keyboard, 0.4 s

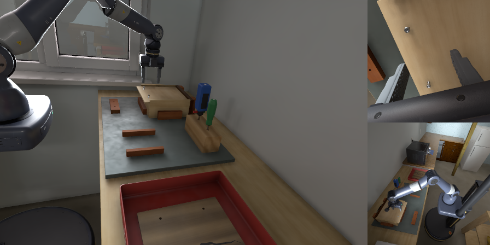R -125 294 1014, 1 100 1, 94 -1 35, 64. Base. Camera 454, 6 44 89, 99 -14 0

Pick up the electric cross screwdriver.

> d65 r31 s60 l2 z8
